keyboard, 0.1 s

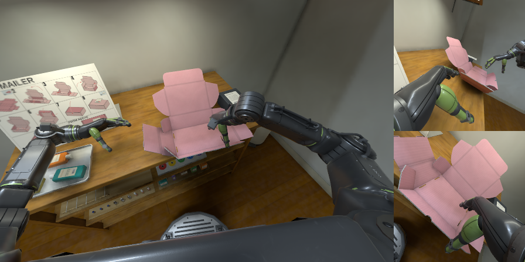R 87 452 336, 6 99 -11, -47 13 87, 96, tips 15 -14 122, 21 105 124, 4 108 125, -13 109 121, -28 106 101. L -319 460 337, 84 46 -27, -40 21 -89, 96, tips 15 16 121, 21 -107 124, 4 -110 124, -12 -111 120, -28 -108 99. Base. Head -7 52. Camera 1360, 0 78 62, 100 0 0

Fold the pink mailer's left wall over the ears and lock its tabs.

R> a5 f8 s1 k2 e3 l1 L> d3 w11 k3 q3 l2
